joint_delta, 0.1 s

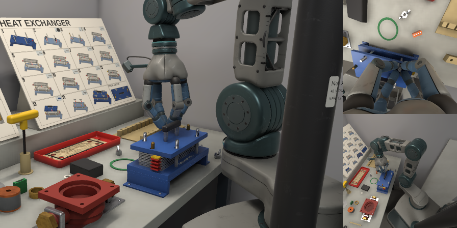R joints 1 -15 -7 122 -6 75 109, 447 71 108, -17 -2 -98, 3 -100 1, 17, tips 0 -18 158, 18 0 157, 0 18 157, -15 0 156. Torso joints 526. Base. Camera -356 491 369, 85 -45 -26, -46 -89 5

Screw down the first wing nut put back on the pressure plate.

R532453500490489506441501t500499499i502500500m500500499r492500502 B500500500
